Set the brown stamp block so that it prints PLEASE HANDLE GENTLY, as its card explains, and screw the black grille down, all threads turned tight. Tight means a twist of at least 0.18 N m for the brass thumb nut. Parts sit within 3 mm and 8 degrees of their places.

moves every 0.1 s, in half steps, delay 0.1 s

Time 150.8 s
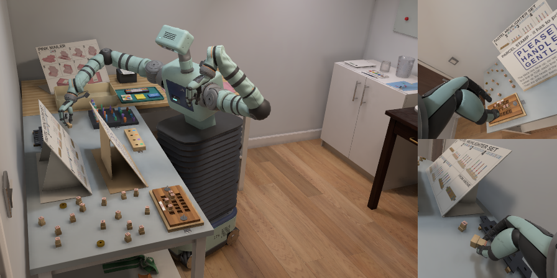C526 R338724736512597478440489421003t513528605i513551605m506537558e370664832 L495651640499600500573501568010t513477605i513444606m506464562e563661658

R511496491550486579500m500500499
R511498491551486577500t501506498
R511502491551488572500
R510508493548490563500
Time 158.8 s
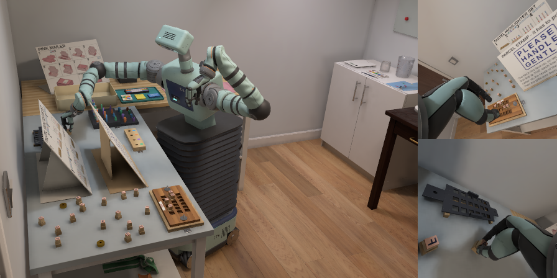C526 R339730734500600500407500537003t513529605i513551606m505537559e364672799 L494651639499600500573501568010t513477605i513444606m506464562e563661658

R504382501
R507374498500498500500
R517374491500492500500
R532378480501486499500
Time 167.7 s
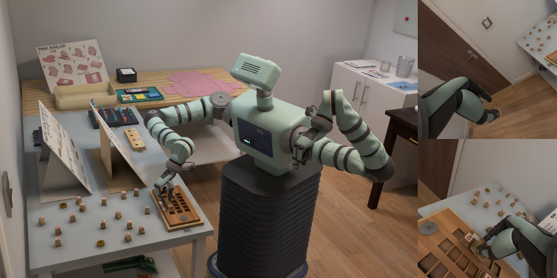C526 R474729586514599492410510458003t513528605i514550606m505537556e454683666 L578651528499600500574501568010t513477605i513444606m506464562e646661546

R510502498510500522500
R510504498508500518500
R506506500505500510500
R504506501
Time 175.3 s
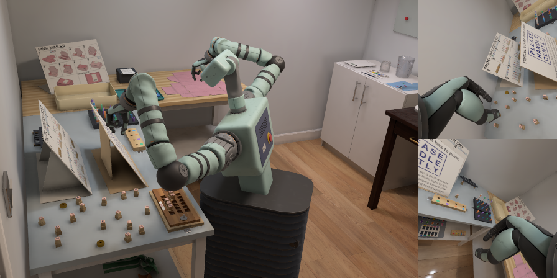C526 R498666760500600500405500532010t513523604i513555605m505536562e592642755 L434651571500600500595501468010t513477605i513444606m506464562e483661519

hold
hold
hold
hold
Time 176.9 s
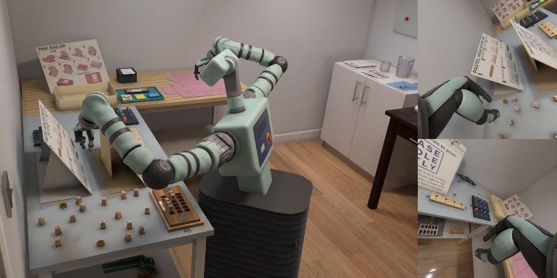C526 R500666761500600501406500534010t513523604i513555605m505536562e594642753 L405672573509600502583493444010t513477605i513444606m506464562e472664525

Re496500499 L420588480503506508500e478510515
Re497502499 L429582475502502510500e479508514
L440572471499500509500e481506513
Re496506506 L452558468497498510500e485502512
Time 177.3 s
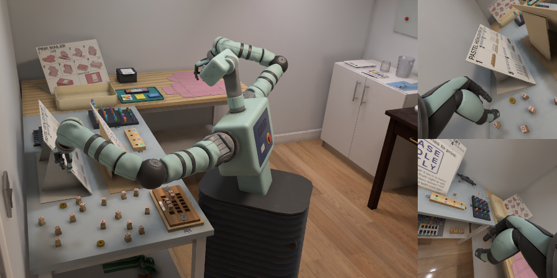C526 R500666761500600500406500534010t513523604i513555605m505536562e594641753 L387691569507600503579497439010t513477605i513444606m506464562e467666528

L464546471495498510500e488498509
L474532475495498508500e490504508
L486514484e491504505
L496506495e495502504
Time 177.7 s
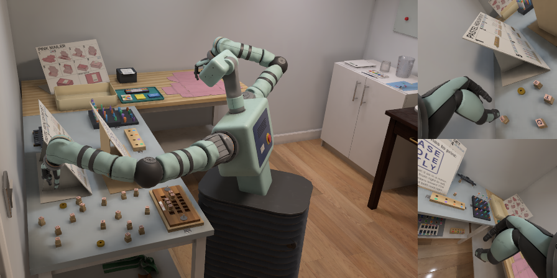C526 R500666761500600500406500534010t513523604i513555605m505536562e594642753 L378702563501600501580499440010t513477605i513444606m506464562e465666530

L502498499499500503500
hold
hold
hold
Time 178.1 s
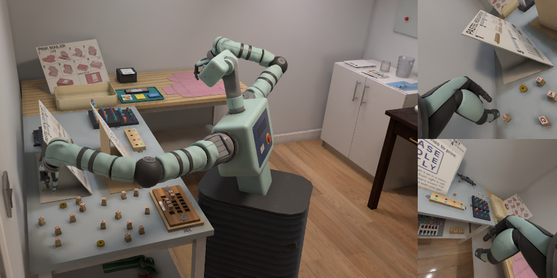C526 R500666761500600500406500534010t513523604i513555605m505536562e594642753 L377703562500600500580500440010t513477605i513444606m506464562e465665530

hold
L503498501
L501498504
hold
hold
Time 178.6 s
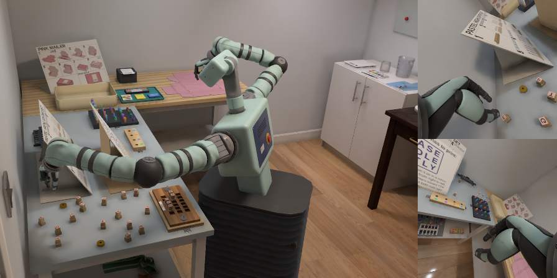C526 R500666761500600500406500534010t513523604i513555605m505536562e594642753 L377704562500600500580500440010t513477605i513444606m506464562e465666530

hold
L494518494
L481540488500498500500
L469558484
L462568482
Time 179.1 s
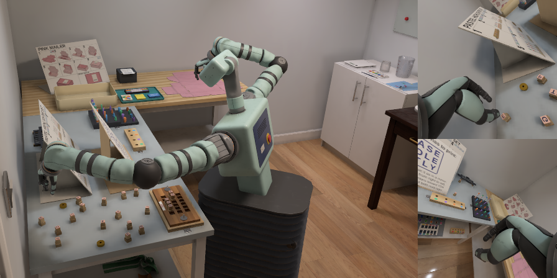C526 R501666761500600500406500534010t513523604i513555605m505536562e594642753 L375708561500600500580500440010t513477605i513444606m506464562e463668531

L467572486
L479570490
L492560495
L499548496
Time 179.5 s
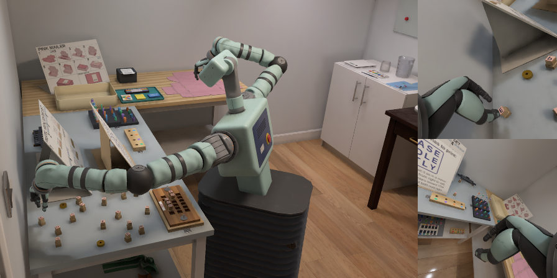C526 R500666761500600500406500534010t513523604i513555605m505536562e594642753 L367724558501600500580500440010t513477605i513444606m506464562e457678537

L500536500
L503526501
L502512499
hold
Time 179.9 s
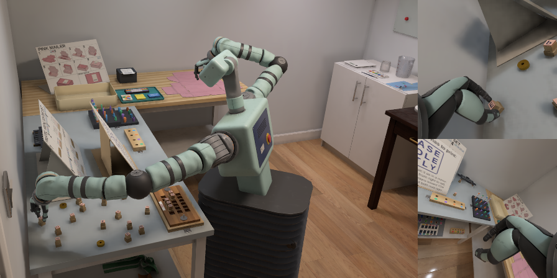C526 R500666761500600500406500534010t513523604i513555605m505536562e594642753 L367734558500600500580500440010t513477605i513444606m506464562e456682538

hold
L503496501
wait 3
L501496502t500494500i500506500
L499496504
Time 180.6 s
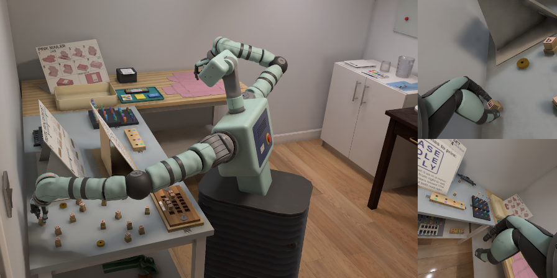C526 R500666761500600500406500534010t513523604i513555605m505536562e594642753 L366734558500600500580500440010t513477605i513444606m506464562e456683538

Li500507500
hold
L503496501t500495498i501506498
Lt500493498i501507497m500500498
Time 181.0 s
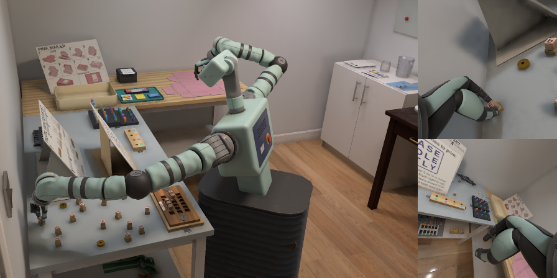C526 R500666761500600500406500534010t513523604i513555605m505536562e594642753 L366734558500600500580500440004t513473605i513449607m506464562e456683539

Lt500491498i501508498m500500497
Lt500492498i501508498
Lm500500497
L502492499
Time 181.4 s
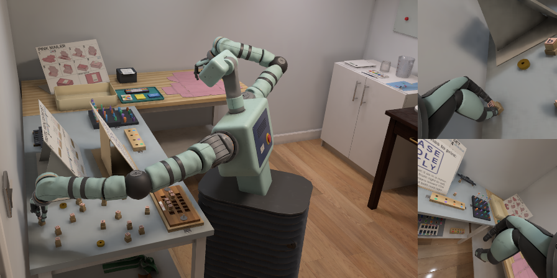C526 R500666761500600500406500534010t513523604i513555605m505536562e594642753 L366734558500600500580500440003t513472605i513450606m506464559e456683539

L506472498
L509446497m500500498
L522422503
L536412512
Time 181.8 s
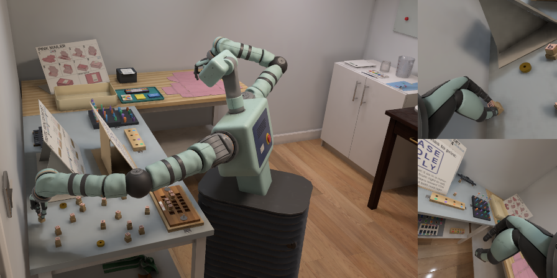C526 R500666761500600500406500534010t513523604i513555605m505536562e594642753 L367728558500600500580500440003t513472605i513450606m506463557e457680537

L559420523
L577434530
L577446531
L570454528
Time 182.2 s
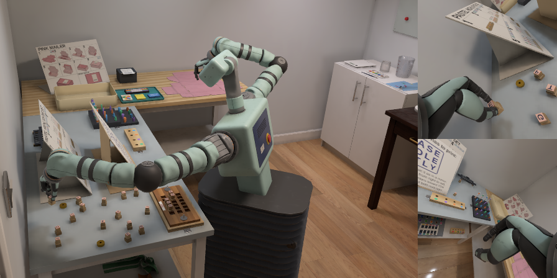C526 R500666761500600500406500534010t513523604i513555605m505536562e594642753 L378712562499600499580500441003t512472605i513450606m506463556e467667528

L559462523
L547470519
L528482511
L512492504
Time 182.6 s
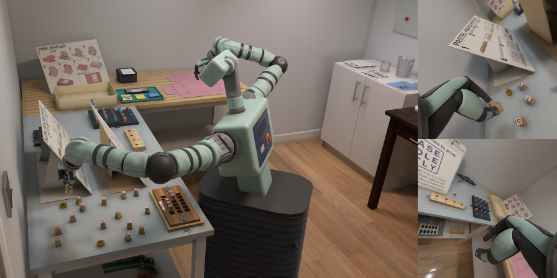C526 R500666761500600500406500534010t513523604i513555605m505536562e594642753 L391704568499600499580500441003t512472605i513450606m506463556e476657524

hold
hold
hold
L502496499t502493498 B493502500
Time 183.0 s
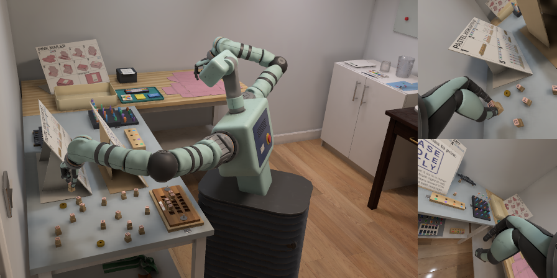C526 R500666761500600500406500534010t513523604i513555605m505536562e594642753 L392704568500600500580500440003t512472605i513450606m506463556e477656524

B482506501
B470511501
B459514502
B450517503
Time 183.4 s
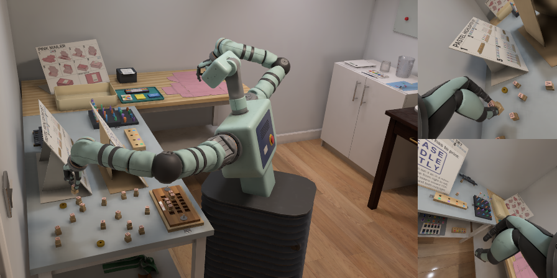C526 R505666757500600500406500534010t513523604i513555605m505536562e600642748 L397704564500600499580499441003t513472605i513450606m506463556e483655519

B445519503
B443520503
B443519503
B447518503
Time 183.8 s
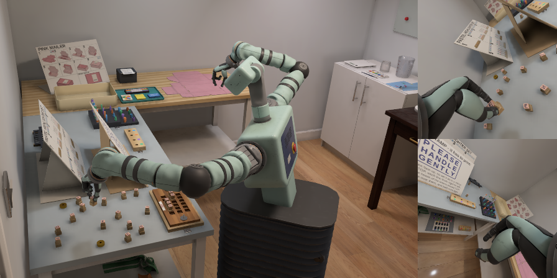C526 R525666739500600500406500533010t513523604i513555605m505536562e618642733 L418703546500600500581500441003t514472605i513450606m506463556e503656502

B453516503
B462513502
B474509502
L496500506500500500500 B487505501
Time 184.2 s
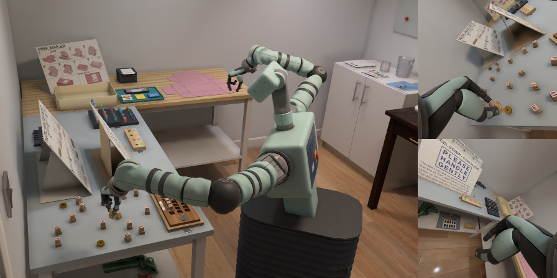C526 R541665725500600501405499533010t513523604i513555605m505536562e634642720 L437703531500600500581500442003t514472605i513450606m506463556e521657488

B494505500
B492514501
B485528503
L509494484 B479539504
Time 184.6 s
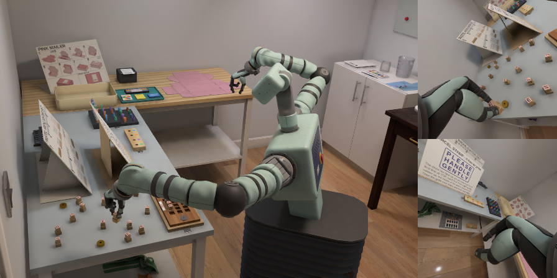C526 R543667722500600500405500532010t513523604i513555605m505536562e637642715 L439704527500600499582499442003t514472605i513450606m506463556e525657483

B476546504
B475546504
B478541504
B483532503
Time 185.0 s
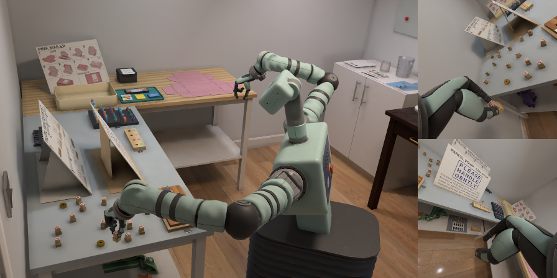C526 R546665697500600501405499531010t513523604i513555605m505536562e640642694 L444704501500600501582501443003t514472605i513450606m506463556e530656461

B490519502
B498509501
B506512501
Lt499493498 B512523501
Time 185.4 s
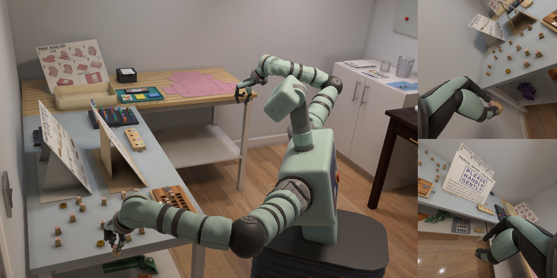C526 R547665687500600501405500531010t513523604i513555605m505536562e640642684 L446703490500600500583500444003t514472605i513450606m506463556e532656450

B518535502
B522544503
B525550504
B526552503
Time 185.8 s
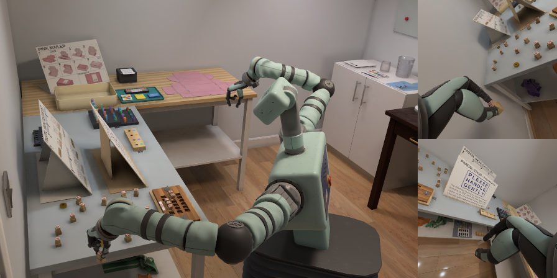C526 R534666676500600500405500530010t513523604i513555605m505536562e627642673 L435704479500600500583500444003t512472605i513450606m506463556e521657438

B524549503
B521542503
B516532502
Lt501493498 B510519501
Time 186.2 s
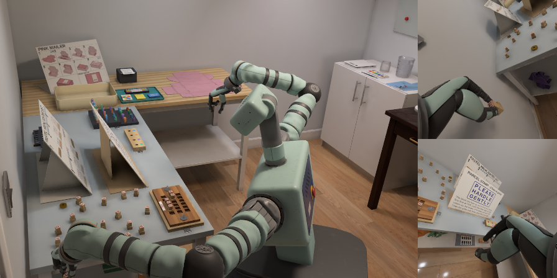C526 R516666657500600501404500529010t513523604i513555605m505536562e611642656 L419704459500600500584500445003t512472605i513450606m506463556e507656420

hold
hold
hold
hold
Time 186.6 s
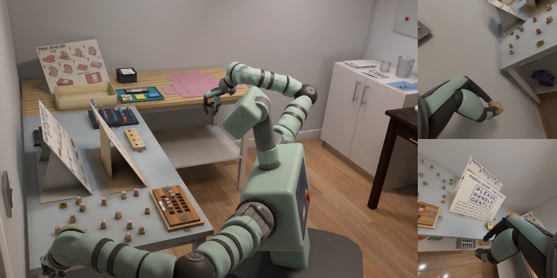C526 R513666654500600500404500529010t513523604i513555605m505536562e607642651 L416703456500600500584500445003t512472605i513450606m506463556e503656416

hold
hold
hold
hold
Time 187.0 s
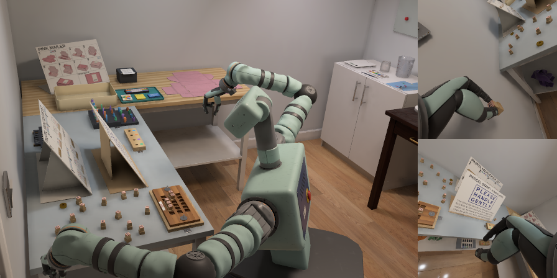C526 R512666654500600501404500529010t513523604i513555605m505536562e606642652 L416704455500600500584500445003t513472605i513450606m506463556e503656416

hold
hold
L515500523498512501500
L530504552496526501500
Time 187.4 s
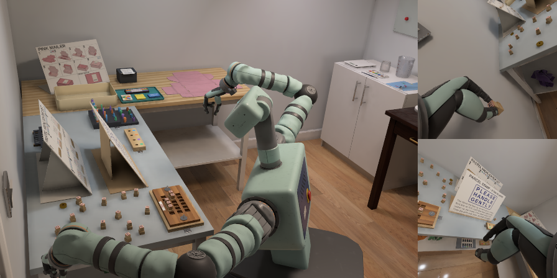C526 R513666654500600500404500529010t513523604i513555605m505536562e607642652 L416703456500600500584500445003t513472605i513450606m506463556e503656416

L544506577496540501500
L553508595496550501500t502493498
L559510606494554500500
L560512611493558498500
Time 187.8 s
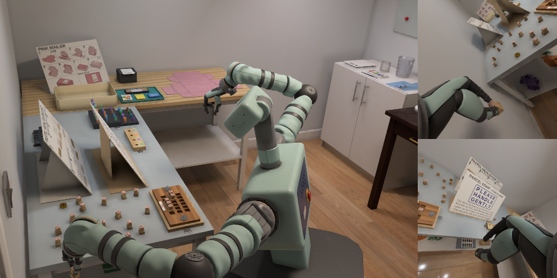C526 R513666654500600500404500529010t513523604i513555605m505536562e607642652 L424705471498600497565499424003t513472605i513450606m506463556e501658416

L563512613493560498500
L563512613493558498500
L563512615493558496500
L563512615493558496500
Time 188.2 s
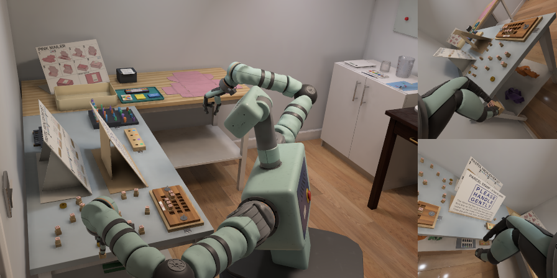C526 R513666654500600501404500529010t513523604i513555605m505536562e607642652 L437709496497600491527493404003t514472605i513450606m506463556e491667421

L563510613493558496500
L563510613492558494500e425526591
L563510615492558494500e429518605
L563510613494558493500
